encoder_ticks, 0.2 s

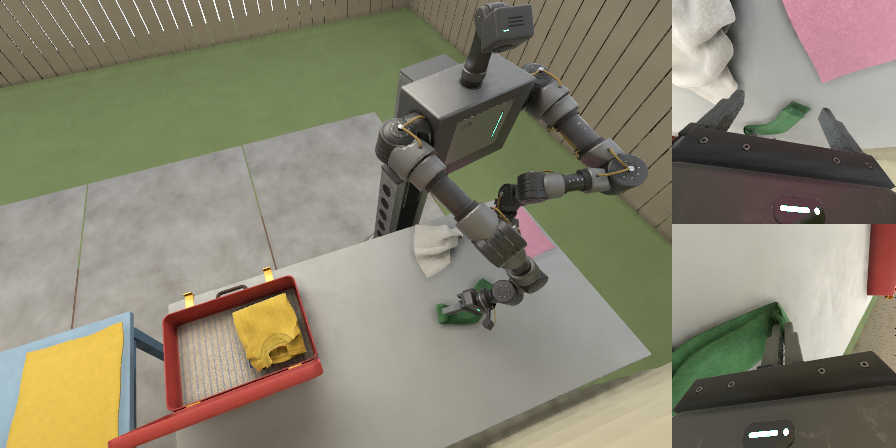R joints 80 -9 -146 64 -81 23 8, 446 -245 34, -34 -62 -71, -33 -62 71, 5. L joints 77 8 -110 129 -69 -43 150, 335 18 101, 21 -31 -93, 82 57 -1, 104. Torso joints 800. Base. Camera 626 -744 1146, -51 26 -82, 49 87 -3
2955,1949,385,2779,1125,2314,2139,5,2923,2136,792,3517,1265,1555,3751,104,800,0,0,2048

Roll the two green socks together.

2959,1946,389,2772,1124,2321,2138,18,2923,2136,792,3517,1265,1555,3751,104,800,0,0,2048
